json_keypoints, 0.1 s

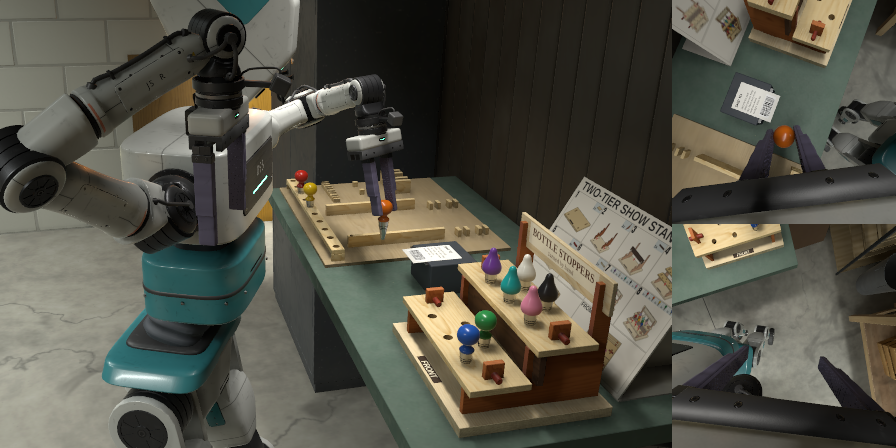R 179 -319 372, 0 0 -100, 0 -100 0, 128. L 353 286 178, 20 -15 -97, -60 -80 0, 36. Base. Camera 504 -1326 786, -15 92 -37, 99 17 2
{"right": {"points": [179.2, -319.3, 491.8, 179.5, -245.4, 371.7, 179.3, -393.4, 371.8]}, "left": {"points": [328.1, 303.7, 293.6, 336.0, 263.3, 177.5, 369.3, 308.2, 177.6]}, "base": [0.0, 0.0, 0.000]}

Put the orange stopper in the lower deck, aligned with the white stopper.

{"right": {"points": [179.3, -319.8, 491.6, 179.5, -245.7, 371.6, 179.2, -393.7, 371.6]}, "left": {"points": [358.2, 257.6, 298.5, 373.6, 222.2, 182.5, 396.5, 262.2, 182.5]}}
